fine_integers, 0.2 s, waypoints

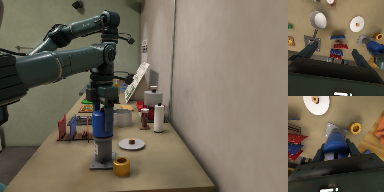R 483 -89 963, 0 0 -100, 55 -83 0, 62. L 495 154 1093, 0 0 -100, 0 -100 0, 110. Base. Camera 541 -732 1181, 10 98 -20, 99 -10 2
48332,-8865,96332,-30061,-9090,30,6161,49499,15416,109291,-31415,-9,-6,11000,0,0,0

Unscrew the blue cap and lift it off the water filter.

48351,-8767,96832,-28663,-12957,-82,5198,49495,15433,109305,-31418,-7,-8,11000,-22,-5,0
